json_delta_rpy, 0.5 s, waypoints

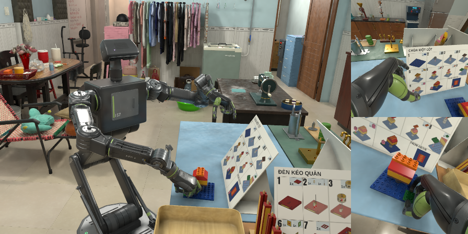R 612 -37 11, -15 22 -96, 79 61 1, 16, tips 17 25 107, 19 67 108, 6 45 62, -10 43 56, -22 42 51. L 499 315 247, 49 -41 -77, -64 -77 0, 54, tips 15 0 124, 15 -94 125, 6 -43 74, -10 -40 66, -22 -40 59. Base. Camera 1384 -833 739, -69 64 -33, 67 74 3

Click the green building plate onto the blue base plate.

{"right": {"position": {"x": -0.9, "y": 0.5, "z": -6.2}, "rotation": {"roll": 0.2, "pitch": -0.6, "yaw": -0.3}, "grip": 0.01, "thumb": {"thumb_x": 0.9, "thumb_y": 14.9, "thumb_z": -6.5}, "index": {"index_x": 1.9, "index_y": -13.7, "index_z": -7.0}, "middle": {"middle_x": 0.0, "middle_y": -0.4, "middle_z": 0.2}, "ring": {"ring_x": -0.3, "ring_y": -0.5, "ring_z": 0.1}, "little": {"little_x": 0.8, "little_y": -0.8, "little_z": 0.8}}, "left": {"position": {"x": 0.1, "y": 0.6, "z": -0.4}, "thumb": {"thumb_x": -0.2, "thumb_y": 0.0, "thumb_z": 0.0}, "middle": {"middle_x": 0.0, "middle_y": 0.1, "middle_z": -0.7}, "ring": {"ring_x": 0.0, "ring_y": -0.1, "ring_z": -0.1}, "little": {"little_x": 0.7, "little_y": -0.1, "little_z": -0.5}}, "base": {"forward": -0.3, "left": -0.4, "turn_left": 0.1}}
